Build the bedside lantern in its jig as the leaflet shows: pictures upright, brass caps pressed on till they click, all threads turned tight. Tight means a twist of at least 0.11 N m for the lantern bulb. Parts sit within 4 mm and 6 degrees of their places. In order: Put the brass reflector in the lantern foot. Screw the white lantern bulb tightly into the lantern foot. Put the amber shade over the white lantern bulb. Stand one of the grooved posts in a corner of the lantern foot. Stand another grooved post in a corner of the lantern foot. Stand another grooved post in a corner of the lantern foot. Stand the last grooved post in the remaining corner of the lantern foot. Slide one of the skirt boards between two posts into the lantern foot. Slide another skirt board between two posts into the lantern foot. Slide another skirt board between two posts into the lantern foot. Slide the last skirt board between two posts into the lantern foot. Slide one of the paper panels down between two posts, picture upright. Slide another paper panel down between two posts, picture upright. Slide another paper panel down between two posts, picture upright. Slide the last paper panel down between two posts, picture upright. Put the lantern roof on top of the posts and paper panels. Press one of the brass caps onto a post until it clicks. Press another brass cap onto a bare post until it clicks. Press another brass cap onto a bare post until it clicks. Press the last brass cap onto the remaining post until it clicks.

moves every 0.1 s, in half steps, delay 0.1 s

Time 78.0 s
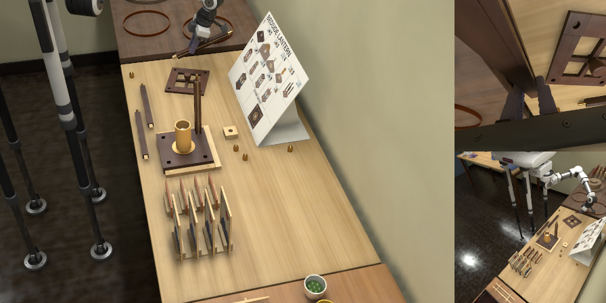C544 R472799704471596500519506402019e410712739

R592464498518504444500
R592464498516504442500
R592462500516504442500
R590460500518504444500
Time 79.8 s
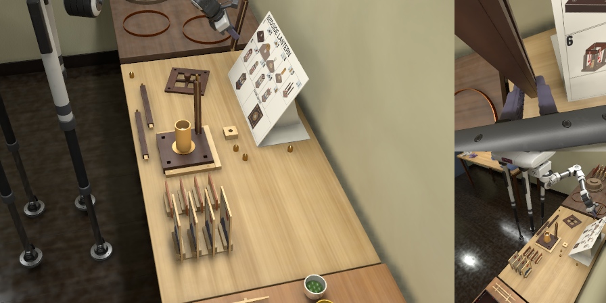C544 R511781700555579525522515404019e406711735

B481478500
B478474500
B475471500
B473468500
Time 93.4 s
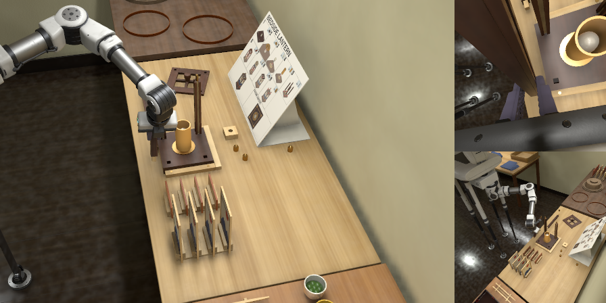C544 R451783561478587544597514521019e396705590

R556514504528504508500e560482408
R524530504512504502500
R506524504504502500500
R500510502
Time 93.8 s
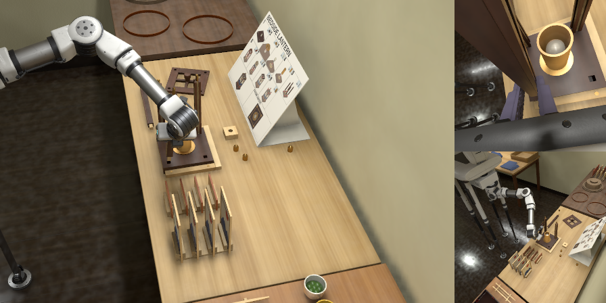C544 R458787562476579556597514521019e404705577

hold
hold
hold
R498504500
R498510500498500500500
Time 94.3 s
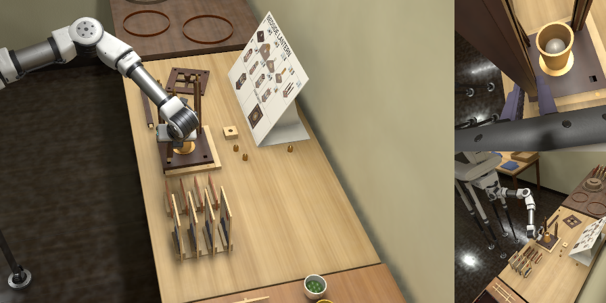C544 R458787562476579556597514521019e404705577

R498512500
R498510502
R498508504
R498508506
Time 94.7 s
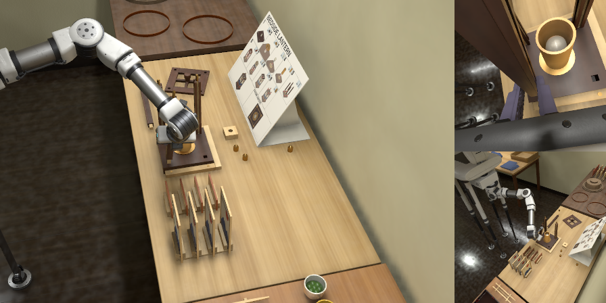C544 R458790562476580555597514521019e404706578

R498508508
R500500498
hold
hold
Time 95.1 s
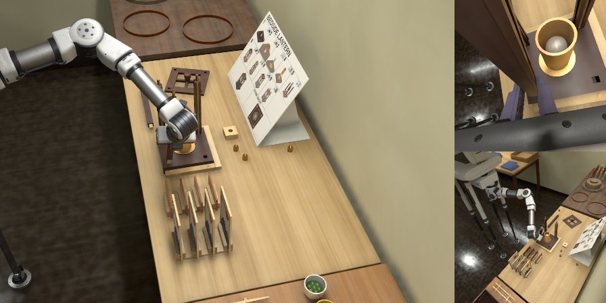C544 R458790563476579556597514521019e404706578

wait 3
R500500500
R500500502
R502500506
R502500508
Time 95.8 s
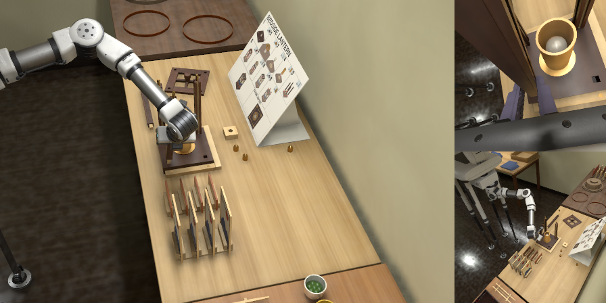C544 R458790563476580555597515521019e404706578

R502500508
R502502506
R500504504506500498500
R498504500510502494500
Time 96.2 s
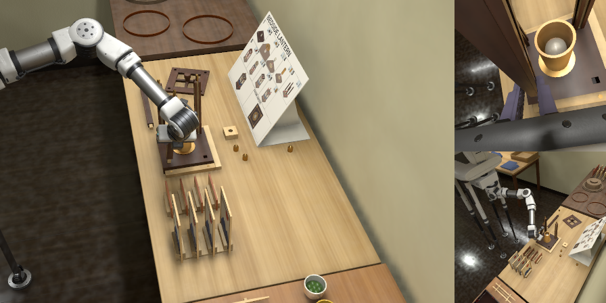C544 R458790563475580555597515521019e404706578

R496504496514502490500
R494506490518500488500
R492510486522500488500
R492508484520500488500
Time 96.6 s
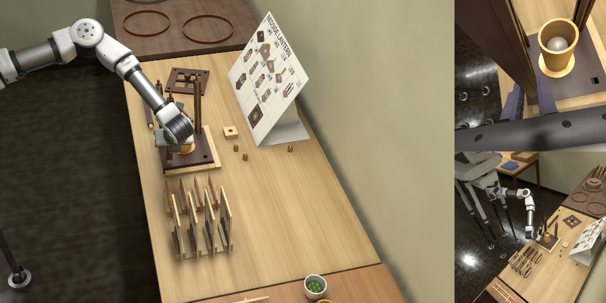C544 R457791562481575563597506522019e406706575

R494502488512500492500
hold
hold
hold
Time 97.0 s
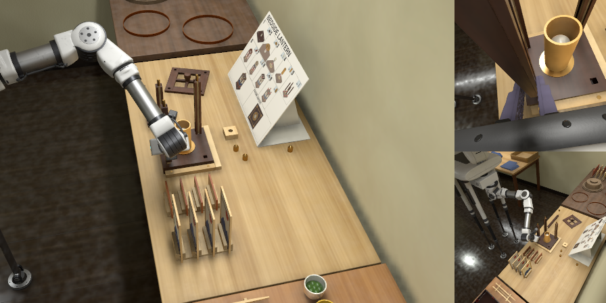C544 R456792560485571569598500522019e407706573

R500506498
R500514498
R500514498
R500510498498500500521
